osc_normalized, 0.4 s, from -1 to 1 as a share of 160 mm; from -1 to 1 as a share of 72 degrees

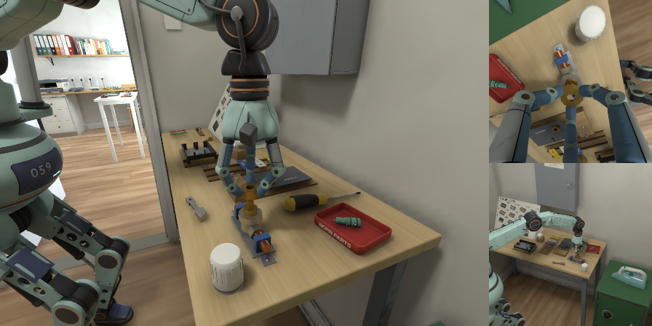R 624 -220 104, -1 -3 -100, -85 53 0, 28, tips 0 -21 146, 19 12 146, -19 12 145. Camera 622 -576 296, -2 92 -38, 100 1 -3

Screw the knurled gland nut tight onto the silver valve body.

[-0.003, -0.001, -0.055, -0.022, 0.005, 0.000, 0.83, 0.000, 0.000, 0.000, 0.000, 0.000, 0.000, 0.000, 0.000, 0.000]
